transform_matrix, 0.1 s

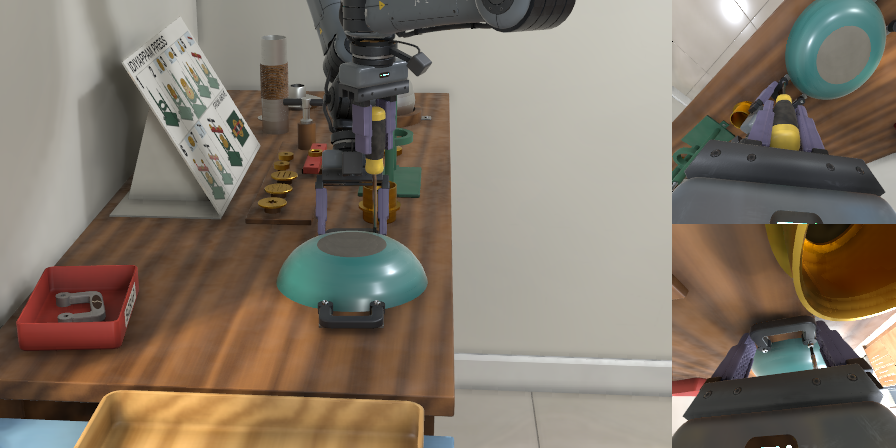R 72 -103 23, 26 42 -87, -86 52 0, 85. L 58 -61 172, -1 1 -100, 99 10 0, 30. Base. Camera 910 1319 643, -46 -81 -35, -87 50 -1
right matrix: -0.449 -0.856 0.257 0.072 -0.743 0.517 0.425 -0.103 -0.497 0.000 -0.868 0.023; gripper: 0.085
left matrix: -0.102 0.995 -0.005 0.058 0.995 0.102 0.007 -0.061 0.007 -0.005 -1.000 0.172; gripper: 0.030
base: 0.000 0.000 0.000

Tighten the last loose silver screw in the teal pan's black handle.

right matrix: -0.449 -0.856 0.256 0.072 -0.743 0.517 0.425 -0.101 -0.496 0.001 -0.868 0.022; gripper: 0.075
left matrix: 0.353 0.936 -0.001 0.058 0.936 -0.353 0.000 -0.061 -0.001 -0.001 -1.000 0.170; gripper: 0.000
